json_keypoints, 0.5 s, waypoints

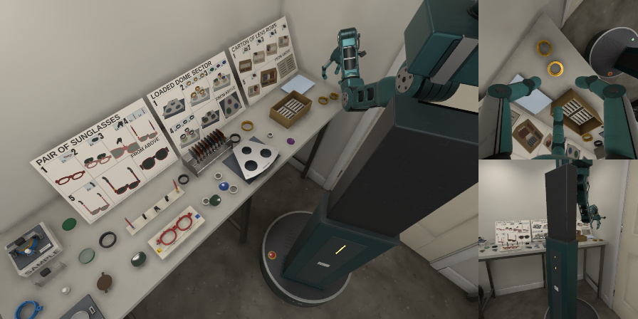R 590 144 169, 0 0 -100, -98 19 0, 65, tips 0 -41 153, 35 20 152, -35 20 152. Base. Camera -548 277 965, 55 16 -82, 30 -95 2
{"arm": {"points": [590.1, 144.7, 289.3, 631.6, 136.2, 169.3, 548.5, 152.4, 169.2], "thumb": [0.0, -40.7, 152.6], "index": [35.1, 20.3, 152.4], "middle": [-35.1, 20.3, 152.4]}, "base": [0.0, 0.0, 0.000]}

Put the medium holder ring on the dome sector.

{"arm": {"points": [592.2, 151.1, 172.1, 634.3, 144.5, 52.2, 550.4, 158.7, 52.1], "thumb": [0.0, -40.9, 152.7], "index": [36.1, 20.3, 152.5], "middle": [-36.1, 20.2, 152.5]}, "base": [0.2, 0.0, 0.000]}
